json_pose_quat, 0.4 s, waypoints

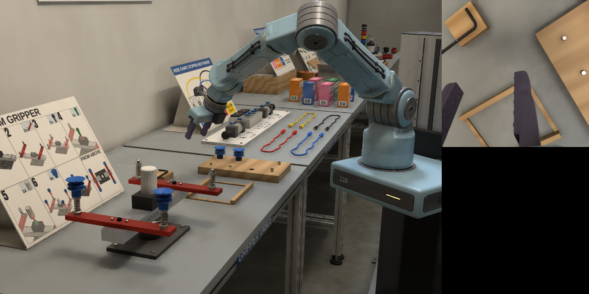R 486 -339 123, 13 -44 -89, -97 -24 -2, 54. Base. Camera 1389 1082 511, -55 -80 -25, -83 56 1
{"arm": {"position": [0.486, -0.339, 0.123], "rotation": [0.138, 0.762, -0.602, 0.194], "gripper": 0.054}, "base": [0.000, 0.000, 0.000]}

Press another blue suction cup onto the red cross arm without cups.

{"arm": {"position": [0.348, -0.422, 0.082], "rotation": [0.187, 0.672, -0.695, 0.175]}}
